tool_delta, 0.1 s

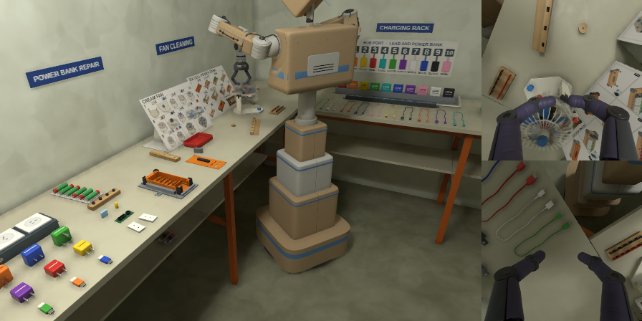R 476 540 2214, 0 100 0, -91 0 -41, 52, tips 0 -35 146, 0 34 147. L -17 527 2062, -2 100 2, -98 -2 -17, 16, tips 0 17 130, 0 -16 131. Base. Camera 1587, -2 46 89, 100 4 0

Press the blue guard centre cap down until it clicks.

R500500500t500500500i500500500 L552520507502503480501t500499500i500500500 B500500500
